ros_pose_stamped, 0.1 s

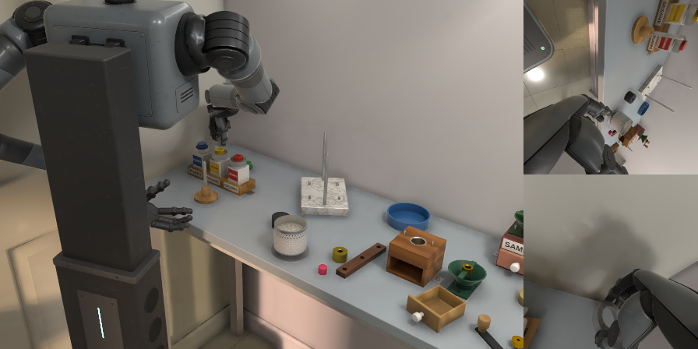R 653 61 74, 0 0 -100, 68 73 0, 42, tips 17 15 124, 26 74 124, 6 74 125, -13 40 60. L 100 -67 143, 20 -91 35, -35 27 90, 96, tips 17 13 122, 29 -106 123, 6 -107 125, -18 -107 121. Base. Camera -967 -680 818, 84 30 -45, 34 -94 0
right_pose: {position: {x: 0.6525, y: 0.0610, z: 0.0740}, orientation: {x: -0.364, y: -0.931, z: 0.000, w: 0.001}}
right_gripper: {position: 0.0424}
right_thumb: {thumb_x: 0.0166, thumb_y: 0.0148, thumb_z: 0.1235}
right_index: {index_x: 0.0260, index_y: 0.0736, index_z: 0.1243}
right_middle: {middle_x: 0.0056, middle_y: 0.0739, middle_z: 0.1249}
right_ring: {ring_x: -0.0132, ring_y: 0.0402, ring_z: 0.0598}
left_pose: {position: {x: 0.0999, y: -0.0667, z: 0.1431}, orientation: {x: 0.568, y: -0.020, z: 0.205, w: 0.796}}
left_gripper: {position: 0.0960}
left_thumb: {thumb_x: 0.0169, thumb_y: 0.0127, thumb_z: 0.1219}
left_index: {index_x: 0.0291, index_y: -0.1060, index_z: 0.1235}
left_middle: {middle_x: 0.0056, middle_y: -0.1069, middle_z: 0.1246}
left_ring: {ring_x: -0.0180, ring_y: -0.1070, ring_z: 0.1210}
base: {forward: 0.0000, left: 0.0000, turn_left: 0.000}

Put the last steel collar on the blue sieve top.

right_pose: {position: {x: 0.6183, y: 0.0616, z: 0.1189}, orientation: {x: -0.197, y: -0.980, z: -0.001, w: 0.005}}
right_gripper: {position: 0.0275}
right_thumb: {thumb_x: 0.0178, thumb_y: 0.0322, thumb_z: 0.1207}
right_index: {index_x: 0.0250, index_y: 0.0659, index_z: 0.1227}
right_middle: {middle_x: 0.0056, middle_y: 0.0639, middle_z: 0.1219}
right_ring: {ring_x: -0.0132, ring_y: 0.0412, ring_z: 0.0576}
left_pose: {position: {x: 0.0996, y: -0.0672, z: 0.1431}, orientation: {x: 0.569, y: -0.020, z: 0.206, w: 0.796}}
